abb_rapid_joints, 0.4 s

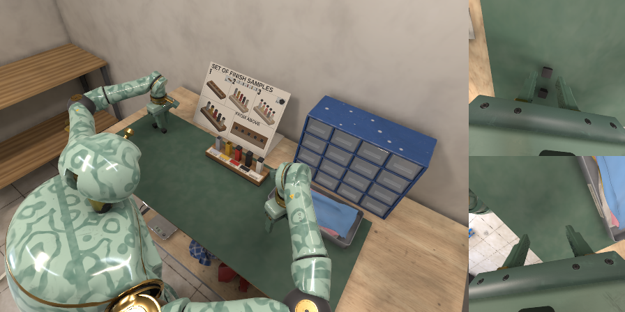R joints 115 35 -90 96 -118 121 110, 505 -162 162, -1 0 -100, 100 0 -1, 66. L joints 103 87 -89 93 -128 116 76, 416 550 70, 0 0 -100, -95 -32 0, 35. Torso joints 274. Base. Camera 137 -433 884, 40 57 -72, 85 -53 5
T_ROB_R: MoveAbsJ [115.5,35.4,-89.7,95.9,-117.7,121.0,110.3], vmax, fine, tool0;
T_ROB_R: g_MoveTo 66.3;
T_ROB_L: MoveAbsJ [103.5,87.3,-88.9,93.5,-128.1,115.8,76.1], vmax, fine, tool0;
T_ROB_L: g_MoveTo 34.8;
Set_torso [274.4];
Set_base [0.0,0.0,0.0];

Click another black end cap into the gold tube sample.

T_ROB_L: MoveAbsJ [101.1,87.8,-89.8,93.0,-126.0,110.9,77.7], vmax, fine, tool0;
Set_base [0.0,-0.1,0.0];
